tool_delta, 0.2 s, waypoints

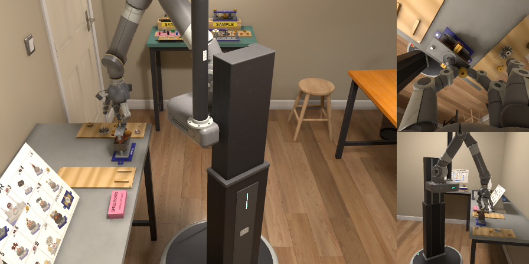R -350 884 1502, -1 100 0, -60 -1 80, 16, tips 0 -21 175, 30 103 173, 0 19 177, -30 99 175. Base. Camera 1863, 0 54 84, 100 1 0

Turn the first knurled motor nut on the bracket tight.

R500500500501500501503t500497500i500500500m500502500r500500500 B500500500
